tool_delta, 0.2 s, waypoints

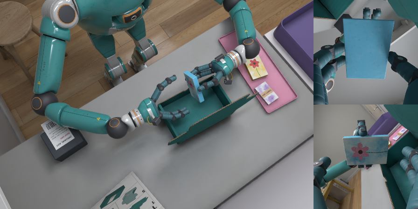R 87 948 323, 88 0 48, 34 70 -62, 118, tips 0 -68 145, 12 67 146, -12 67 147. L 148 951 369, -84 7 -54, 34 -71 -62, 65, tips 0 43 145, 12 -39 146, -12 -39 146. Base. Camera 1948, 1 96 29, 100 -1 0

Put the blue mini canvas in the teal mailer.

R500500500500500500501t500499501i500500500m500500500 L500500500500500500485t500488499i500510499m500510499 B500500500
